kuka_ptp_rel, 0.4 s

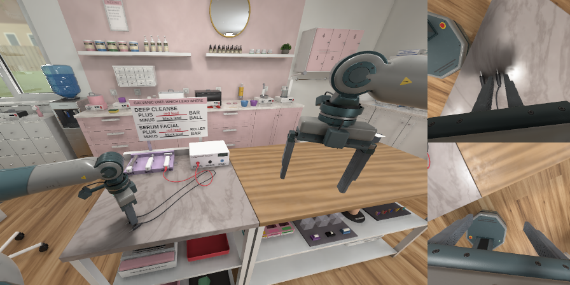R joints 116 30 -87 107 -64 98 -101, 512 -100 279, 0 0 -100, 0 -100 0, 128. L joints 100 93 -105 134 -95 86 21, 356 472 17, 0 0 -100, 36 93 0, 26. Torso joints 593. Base. Camera 139 36 548, 82 33 -46, 37 -93 0

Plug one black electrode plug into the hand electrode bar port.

L: PTP_REL {A1 -0.21, A2 0.01, A3 -0.06, A4 -0.10, A5 -0.14, A6 -0.19, A7 -0.11}
L: GRIP(25.2)
